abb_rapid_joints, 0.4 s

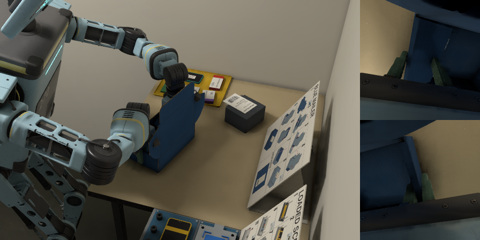R joints 92 19 -99 102 -109 79 -63, 402 -34 30, 1 0 -100, -51 -86 0, 9. L joints 80 28 -70 90 67 -94 26, 507 141 67, -2 -3 -100, -50 -86 3, 51. Torso joints 464. Base. Camera 628 -1142 1131, -6 77 -64, 100 8 0
T_ROB_R: MoveAbsJ [92.5,18.9,-99.4,101.8,-109.1,79.1,-63.3], vmax, fine, tool0;
T_ROB_R: g_MoveTo 9.0;
T_ROB_L: MoveAbsJ [80.5,28.5,-70.4,89.6,66.6,-93.5,25.6], vmax, fine, tool0;
T_ROB_L: g_MoveTo 51.0;
Set_torso [463.8];
Set_base [0.0,0.0,0.0];

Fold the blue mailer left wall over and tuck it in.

T_ROB_R: MoveAbsJ [91.7,18.9,-99.9,101.0,-109.8,78.2,-63.6], vmax, fine, tool0;
T_ROB_R: g_MoveTo 6.0;
T_ROB_L: MoveAbsJ [78.6,28.3,-72.4,85.9,64.0,-89.7,22.6], vmax, fine, tool0;
T_ROB_L: g_MoveTo 36.0;
Set_torso [462.9];
Set_base [0.0,0.1,0.0];
